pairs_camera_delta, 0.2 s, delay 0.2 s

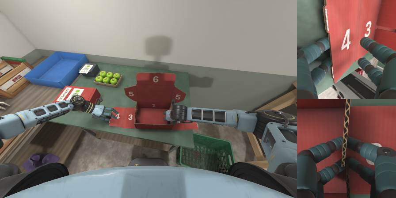R 146 120 673, 1 25 97, 100 3 -2, 0, tips 19 -8 128, 19 5 127, -19 8 126, -19 -5 125. L -233 116 661, 72 42 55, 69 -40 -60, 39, tips 19 28 131, 19 -27 131, -19 -27 131, -19 27 131. Base. Head 0 55. Camera 639, 0 -57 -82

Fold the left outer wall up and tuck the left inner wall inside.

R: position x=-1 y=+5 z=+6 rotation rx=+1.3 ry=-0.1 rz=+0.0 thumb thumb_x=+0 thumb_y=+15 thumb_z=-9 index index_x=+0 index_y=-24 index_z=-17 middle middle_x=+0 middle_y=-26 middle_z=-16 ring ring_x=+0 ring_y=+24 ring_z=-16 | L: position x=+40 y=-32 z=-60 rotation rx=-0.5 ry=+10.3 rz=-7.3 grip=+1 thumb thumb_x=+0 thumb_y=+0 thumb_z=+0 index index_x=+0 index_y=+0 index_z=+1 middle middle_x=+0 middle_y=+1 middle_z=+1 | base forward=+0 left=+0 turn_left=+0.0
